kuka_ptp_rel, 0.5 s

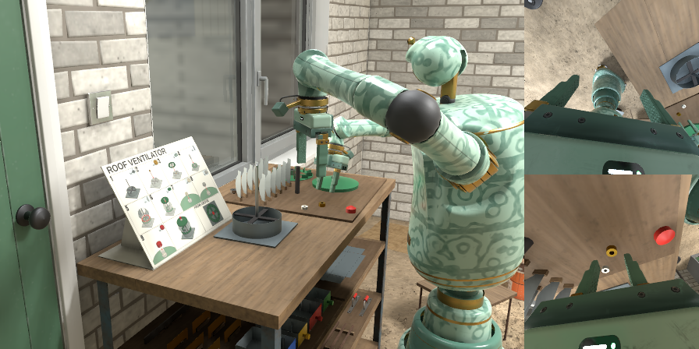R joints 19 78 -14 125 112 -89 3, 401 -336 71, 17 28 -94, -86 50 0, 44. L joints 144 53 -109 109 -102 122 -143, 421 260 315, 0 0 -100, 43 -91 0, 110. Torso joints 286. Base. Camera 358 1395 621, 15 -95 -28, -99 -15 0

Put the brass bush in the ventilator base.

R: PTP_REL {A1 -22.50, A2 1.47, A3 17.72, A4 -1.17, A5 -0.02, A6 17.84, A7 -14.54}
L: PTP_REL {A1 -0.06, A2 -0.01, A3 0.01, A4 0.01, A5 -0.01, A6 -0.04, A7 0.04}
